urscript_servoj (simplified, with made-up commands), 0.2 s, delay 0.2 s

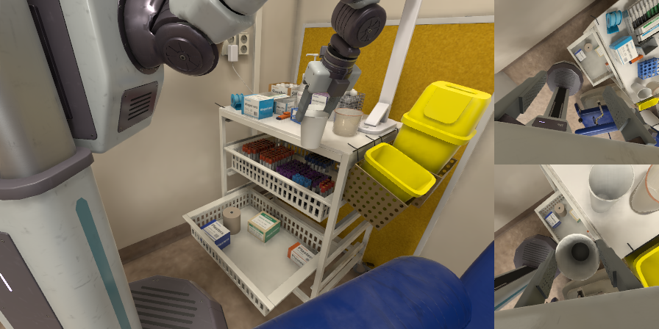R joints 36 134 -54 138 -32 17 -89, 278 -439 893, 38 19 -90, 46 -89 1, 67. L joints 154 -16 -147 63 -29 86 -172, 499 -54 1145, 0 0 -100, 0 -100 0, 104. Torso joints 571. Camera -340 -365 1064, 88 13 -46, 16 -99 2
right: servoj([0.6246, 2.3383, -0.9399, 2.4083, -0.5546, 0.3003, -1.5523])
right: rq_move(92)
left: servoj([2.6818, -0.2861, -2.5589, 1.0954, -0.5019, 1.5025, -3.0011])
left: rq_move(0)
set_torso([0.571])

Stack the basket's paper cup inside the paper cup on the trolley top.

right: servoj([0.5771, 2.3036, -0.5360, 2.2468, -0.7630, 0.5559, -1.4253])
right: rq_move(93)
left: servoj([2.6781, -0.2878, -2.5594, 1.0930, -0.5016, 1.5017, -3.0006])
set_torso([0.572])
